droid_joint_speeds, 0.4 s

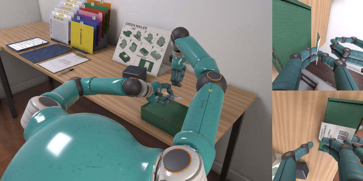R joints 131 28 -70 47 -95 95 47, 670 3 952, 20 1 -98, -98 -1 -20, 22, tips 0 -20 145, 12 19 146, -12 19 147. L joints 94 49 -52 126 -153 83 73, 581 7 921, 81 -33 -48, 48 -9 87, 0, tips 0 6 145, 12 -6 147, -12 -8 146. Torso joints 337. Base. Camera -278 -344 1487, 73 45 -51, 52 -85 0

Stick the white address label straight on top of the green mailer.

[0.00, 0.00, 0.00, 0.00, 0.00, 0.00, 0.00, 0.83, 0.000, 0.000, 0.000, 0.000, 0.000, 0.000, 0.000, 0.000, 0.000, 0.06, -0.14, -0.04, -0.02, -0.03, 0.09, 0.02, 1.00, 0.000, 0.000, 0.000, 0.000, 0.000, 0.000, 0.000, 0.000, 0.000, 0.000, 0.000, 0.000, 0.000]
